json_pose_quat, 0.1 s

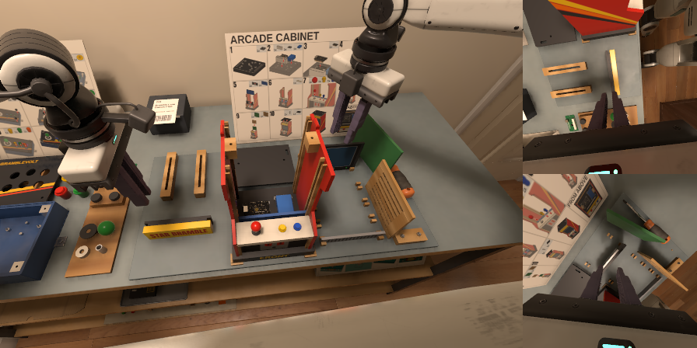R 519 -257 154, -2 0 -100, -88 -48 2, 32. L 407 188 153, 0 0 -100, -100 3 0, 12. Base. Head -8 54. Camera 142 -10 547, 58 -8 -81, -14 -99 0
{"right": {"position": [0.519, -0.257, 0.154], "rotation": [0.005, 0.860, -0.510, -0.009], "gripper": 0.032}, "left": {"position": [0.407, 0.188, 0.153], "rotation": [0.003, 0.695, -0.719, 0.001], "gripper": 0.012}, "base": [0.000, 0.000, 0.000], "head": [-0.139, 0.942]}

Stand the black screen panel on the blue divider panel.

{"right": {"position": [0.519, -0.257, 0.153], "rotation": [0.008, 0.779, -0.627, -0.008]}}
